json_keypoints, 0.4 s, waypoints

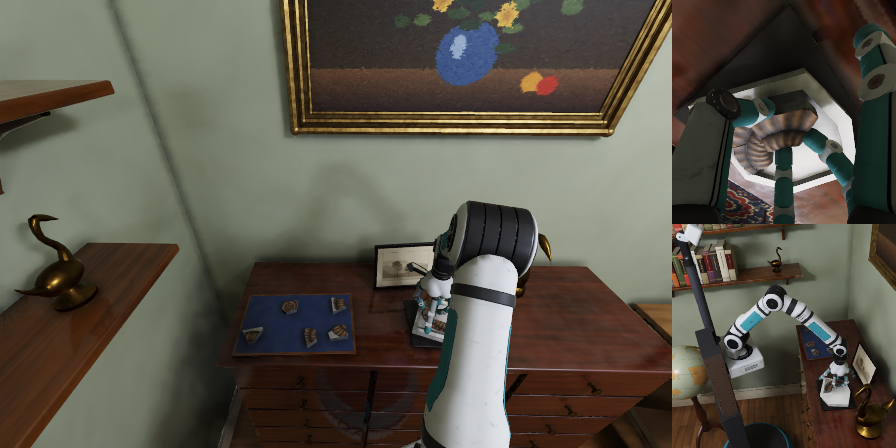R 510 -337 60, 0 0 -100, -39 -92 0, 38, tips 0 -27 147, 89 -29 145, 16 22 146, -16 22 146, -98 -32 141. Base. Camera 27 157 813, 78 -26 -56, -31 -95 0
{"arm": {"points": [509.6, -336.9, 180.3, 520.8, -310.5, 60.3, 498.2, -363.6, 60.4], "thumb": [0.0, -26.9, 146.6], "index": [89.1, -28.9, 145.4], "middle": [15.6, 21.6, 146.1], "ring": [-16.1, 21.9, 146.4], "little": [-98.0, -31.6, 141.4]}, "base": [0.0, 0.0, 0.000]}

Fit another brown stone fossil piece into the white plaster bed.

{"arm": {"points": [511.9, -334.7, 165.9, 520.4, -315.0, 45.8, 503.4, -354.9, 45.9], "thumb": [0.0, -16.3, 141.7], "index": [88.8, -28.7, 145.6], "middle": [10.1, 13.9, 142.1], "ring": [-10.5, 13.0, 142.0], "little": [-99.2, -32.0, 140.8]}, "base": [0.1, 0.0, 0.000]}
